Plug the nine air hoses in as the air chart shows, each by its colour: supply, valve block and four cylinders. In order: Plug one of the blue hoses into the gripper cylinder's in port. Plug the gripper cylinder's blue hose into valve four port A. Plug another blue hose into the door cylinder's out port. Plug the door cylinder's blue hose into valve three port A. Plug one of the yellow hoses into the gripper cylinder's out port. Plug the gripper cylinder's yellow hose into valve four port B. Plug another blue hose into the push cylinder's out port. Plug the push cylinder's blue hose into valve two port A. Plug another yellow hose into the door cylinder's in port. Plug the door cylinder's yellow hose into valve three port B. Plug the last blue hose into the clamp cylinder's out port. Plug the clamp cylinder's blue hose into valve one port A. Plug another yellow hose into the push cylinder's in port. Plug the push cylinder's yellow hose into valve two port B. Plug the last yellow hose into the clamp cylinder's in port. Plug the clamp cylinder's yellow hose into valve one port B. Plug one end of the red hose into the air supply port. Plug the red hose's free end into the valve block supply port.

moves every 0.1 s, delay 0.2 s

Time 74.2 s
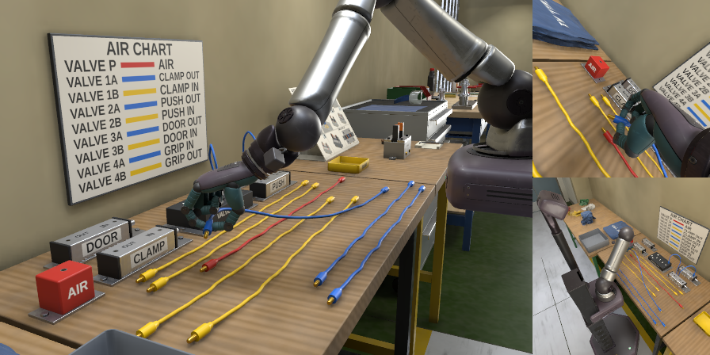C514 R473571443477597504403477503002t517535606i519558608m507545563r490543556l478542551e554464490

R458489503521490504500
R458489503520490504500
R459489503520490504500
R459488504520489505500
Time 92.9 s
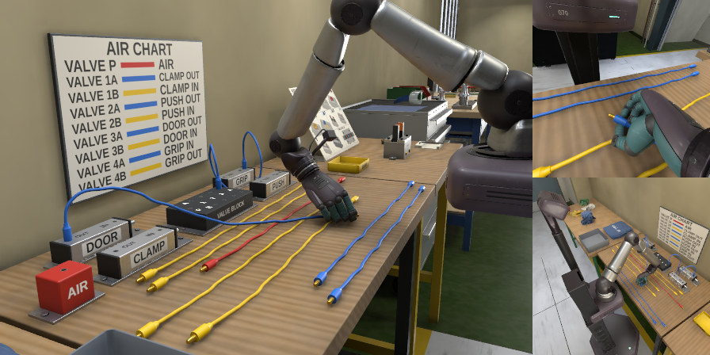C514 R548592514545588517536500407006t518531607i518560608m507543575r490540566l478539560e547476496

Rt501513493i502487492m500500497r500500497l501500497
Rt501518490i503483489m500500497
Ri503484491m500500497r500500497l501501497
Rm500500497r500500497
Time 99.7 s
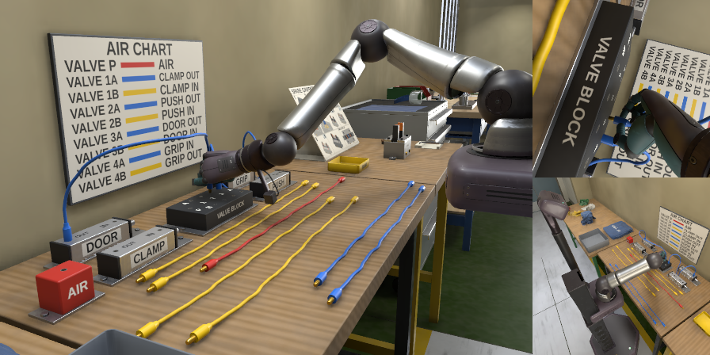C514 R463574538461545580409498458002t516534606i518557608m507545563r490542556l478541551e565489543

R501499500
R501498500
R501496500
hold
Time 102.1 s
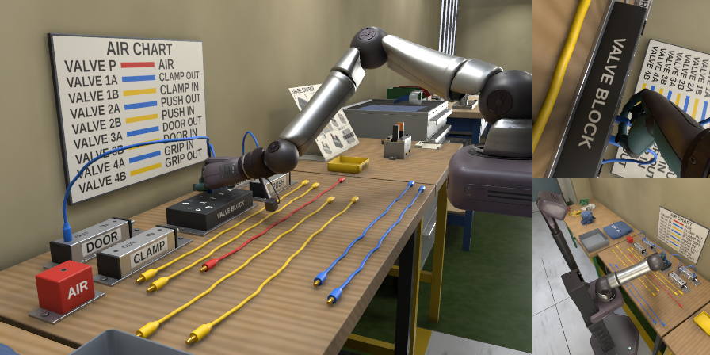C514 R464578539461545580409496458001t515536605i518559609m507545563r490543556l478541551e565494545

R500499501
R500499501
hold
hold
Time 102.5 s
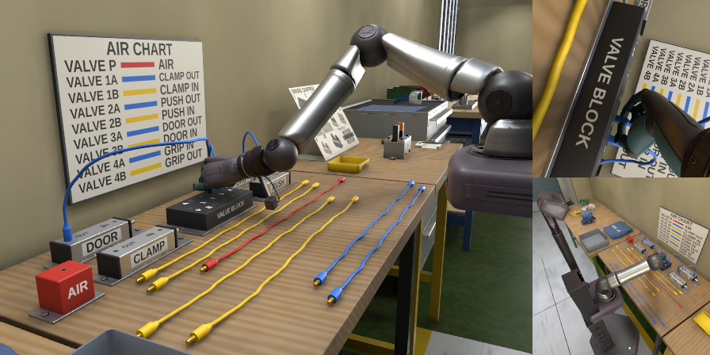C514 R464577539461545580409497458001t516536605i518559609m507545563r490543556l478541551e565492544

R501498501
R501497501
R501496501
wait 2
R501499500
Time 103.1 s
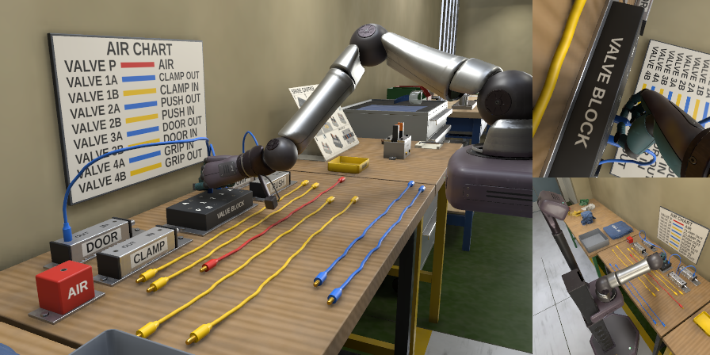C514 R464577539461545580409497458001t517536606i518559609m507545563r490543556l478541551e565492544

hold
hold
hold
hold
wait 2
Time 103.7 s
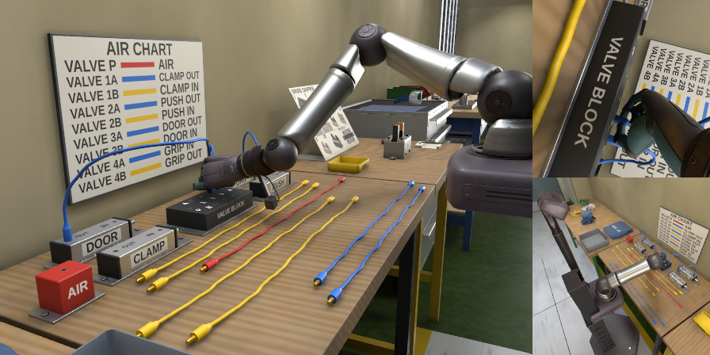C514 R464577539461545580409497458001t517536606i519559609m507545563r490543556l478541551e564492544

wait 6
Rt502515491i503483490
Rt500502499i500498499
Rt500498500i500502500
Rt500496500i499504500
Rt500491500i499509499m500499502r500499502l500499502
Rt500490501i498509499m500499506
Rt500495500i499505499m500498507r500498506l500498505
Rt501500500m500499507r500499504l500499503
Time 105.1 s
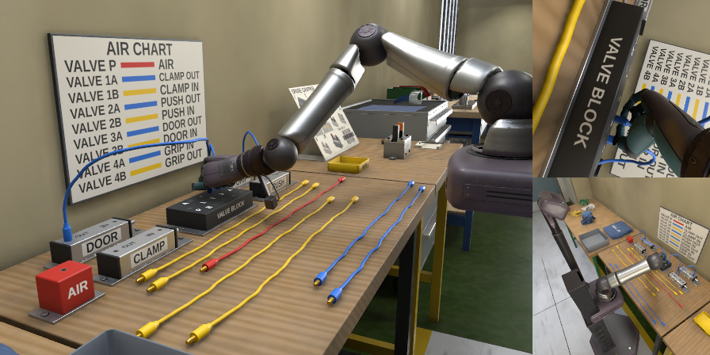C514 R464577539461545580409497458009t517530606i518563608m507545563r490543557l478541552e564492544

Ri500499500m500500505
Ri500499500m499500504r500500502l501500502
R504497495
R509492486m500500501r500500502
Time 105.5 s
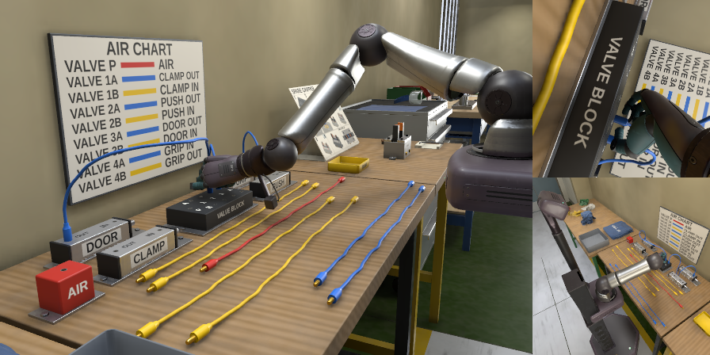C514 R464577539461545580409497458015t517526606i517569608m507543572r490541562l478539556e564492544

R514486477500498498500r500500502l500500502
R519482472500494493500
R522480473501490488500r500500502e514463490
R524479475501487485500r500499501
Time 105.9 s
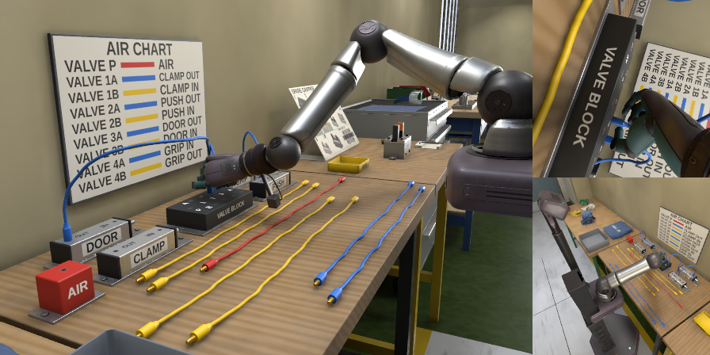C514 R466575535461545580410497457014t517526606i517568608m506543574r490541564l479539558e565489543

R526480480501485483500
R529481484500484482500
R532483489500484482500
R534485493500485482500
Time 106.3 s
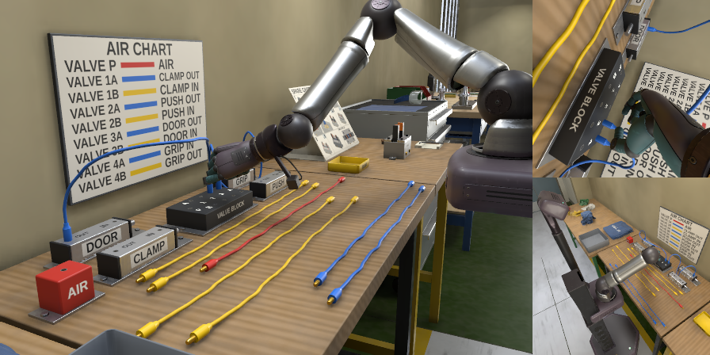C514 R473568525458551575417512445014t517526606i517568608m506543574r490540566l478539559e571474538

R536488498500485482500
R536489501500485482500
R536489503500485482500
R536488504500485483500e511465431
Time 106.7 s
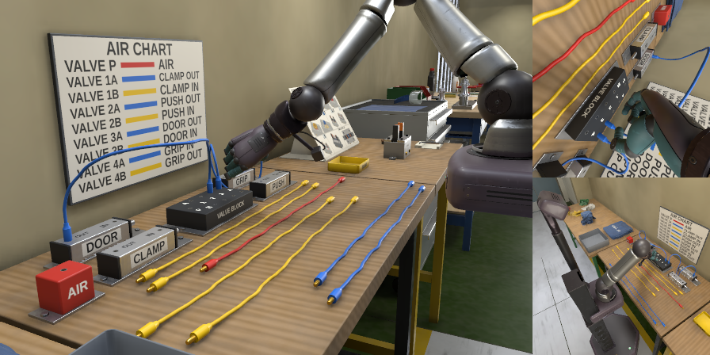C514 R485564522456560567434529431014t517526606i517568608m506543574r490540566l478539559e580457528

R536487504500485483500e510473439
R537488505501485482500
R537489506501485481500
R537490508501485481500
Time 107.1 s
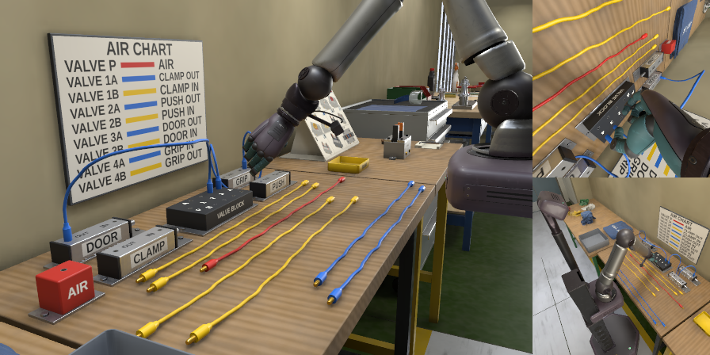C514 R497560522457569559456541420014t517526606i517568608m506543574r490540566l478539559e586444507

R536491512501485481500
R534493517501485481500
R530494522501485482500
R527496527501485482500
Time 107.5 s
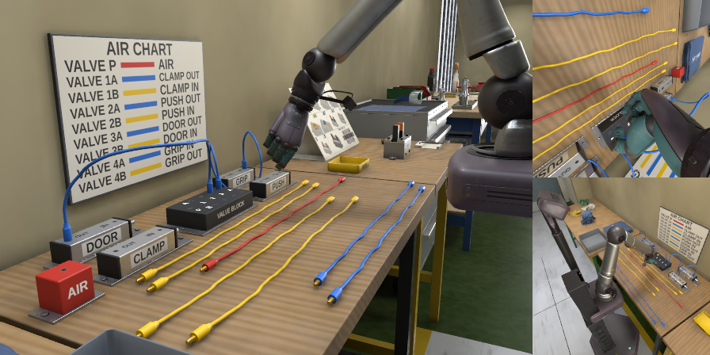C514 R510557524463577552482549415014t517526606i517568608m506543574r490540566l478539559e589440498

R523497531501485482500
R520498533501485481500
R518499535501484481500
R517499535501484482500
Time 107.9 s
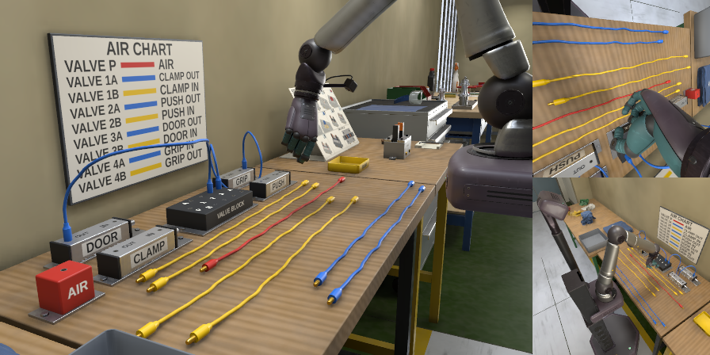C514 R520555532471584546509550414014t517526606i517568608m506543574r490540566l478539559e588441499

R516500535502485482500
R516499534502485482500
R516500533501485482500e477516511
R517501533501485482500
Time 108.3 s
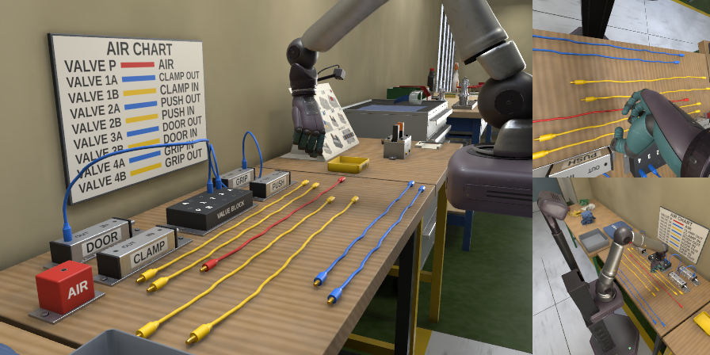C514 R526555544481589542536546419014t517526606i517568608m506543574r490540566l478539559e582445504

R517504533501485482500
R516507532501484482500
R516510531501484483500
R516512530501484483500
